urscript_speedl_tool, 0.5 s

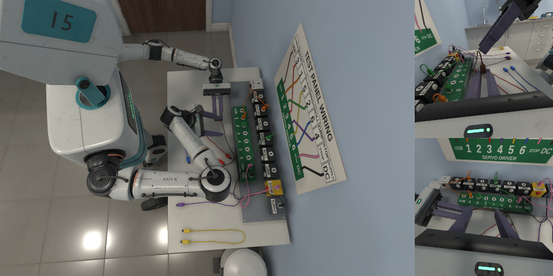R 55 896 398, 70 70 17, 10 13 -99, 65. L 58 956 464, 6 28 -96, -100 -4 -7, 15. Base. Camera 1069, 1 93 36, 100 -1 0

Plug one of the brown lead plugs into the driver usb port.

speedl(in_tool([-0.035, -0.110, -0.014, -0.01, 0.01, 0.10]), a=5) # right
rq_move(125) # right
speedl(in_tool([0.001, -0.010, -0.025, 0.00, 0.17, 0.07]), a=5) # left
rq_move(255) # left
set_base([0.000, 0.000, 0.000])
